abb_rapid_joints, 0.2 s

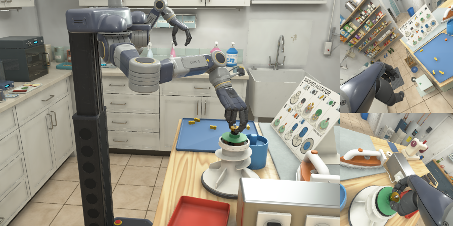R joints 55 83 -91 97 46 -93 95, 524 -334 220, 0 0 -100, 58 -81 0, 21, tips 15 29 124, 24 65 125, 6 66 125, -10 40 61, -21 40 55. L joints 104 74 -34 116 94 -110 5, 281 421 406, 0 0 -100, -100 0 0, 40, tips 15 -19 124, 21 -74 125, 4 -75 125, -12 -75 122, -27 -77 109. Torso joints 745. Base. Camera 406 -1359 635, -10 94 -34, 99 10 0
T_ROB_R: MoveAbsJ [55.2,83.0,-91.4,97.0,46.0,-93.5,95.3], vmax, fine, tool0;
T_ROB_R: g_MoveTo 21.5;
T_ROB_R: Set_thumb [15.4,29.1,124.0];
T_ROB_R: Set_index [24.4,65.3,125.4];
T_ROB_R: Set_middle [6.3,66.0,125.1];
T_ROB_R: Set_ring [-9.5,40.3,60.8];
T_ROB_R: Set_little [-20.7,39.8,55.0];
T_ROB_L: MoveAbsJ [103.9,73.8,-34.4,116.3,94.3,-109.6,5.4], vmax, fine, tool0;
T_ROB_L: g_MoveTo 39.9;
T_ROB_L: Set_thumb [15.2,-19.5,123.9];
T_ROB_L: Set_index [21.0,-74.2,125.1];
T_ROB_L: Set_middle [4.1,-74.6,125.2];
T_ROB_L: Set_ring [-12.4,-74.9,121.7];
T_ROB_L: Set_little [-27.4,-77.3,109.5];
Set_torso [744.5];
Set_base [0.0,0.0,0.0];

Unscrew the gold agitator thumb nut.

T_ROB_R: MoveAbsJ [65.4,83.9,-92.8,101.7,49.2,-73.9,70.2], vmax, fine, tool0;
T_ROB_R: g_MoveTo 6.9;
T_ROB_R: Set_thumb [17.5,52.1,115.5];
T_ROB_R: Set_index [22.0,50.5,120.5];
T_ROB_R: Set_middle [5.8,53.9,120.1];
T_ROB_R: Set_ring [-9.6,40.4,58.5];
T_ROB_R: Set_little [-20.8,39.7,53.8];
T_ROB_L: MoveAbsJ [103.8,73.7,-34.5,116.2,94.2,-109.5,5.4], vmax, fine, tool0;
T_ROB_L: g_MoveTo 40.2;
T_ROB_L: Set_thumb [15.3,-19.2,124.0];
T_ROB_L: Set_index [21.0,-73.4,125.4];
T_ROB_L: Set_middle [4.1,-75.2,124.9];
T_ROB_L: Set_ring [-12.4,-74.7,121.7];
T_ROB_L: Set_little [-27.2,-77.7,109.4];
